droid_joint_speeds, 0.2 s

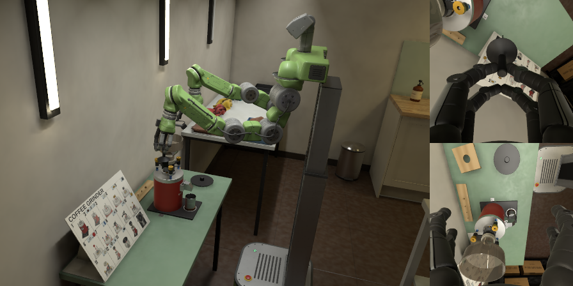R joints -29 28 74 14 113 156 -37, 544 60 1151, 0 0 -100, -100 1 0, 126, tips 18 -81 143, 18 81 143, -18 81 143, -18 -81 143. L joints 23 16 62 50 114 151 39, 577 423 1135, 20 14 -97, -59 81 0, 9, tips 18 13 146, 18 -12 145, -18 -6 143, -18 6 143. Torso joints 797. Base. Camera 10 1777 1811, 21 -89 -40, -96 -26 7

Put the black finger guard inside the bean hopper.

[0.00, -0.01, 0.01, 0.00, 0.00, 0.00, 0.00, 0.00, 0.000, 0.000, 0.000, 0.000, 0.000, 0.000, 0.000, 0.000, 0.000, 0.000, 0.000, 0.000, -0.30, 0.18, 0.69, -0.67, -0.37, 0.51, -0.59, 1.00, 0.000, 0.000, 0.000, 0.000, 0.000, 0.000, 0.000, 0.000, 0.000, 0.000, 0.000, 0.000, 0.000, 0.000, 0.000, 0.00]
